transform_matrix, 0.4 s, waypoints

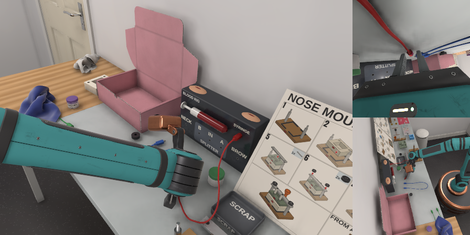R 713 125 20, 29 72 -63, -92 38 0, 28. Camera 470 -371 554, 36 75 -56, 91 -42 3
matrix: -0.242 -0.925 0.293 0.713 -0.584 0.380 0.717 0.125 -0.775 0.002 -0.632 0.020; gripper: 0.028

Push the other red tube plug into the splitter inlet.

matrix: -0.242 -0.925 0.293 0.713 -0.583 0.380 0.718 0.127 -0.775 0.003 -0.632 0.016; gripper: 0.000
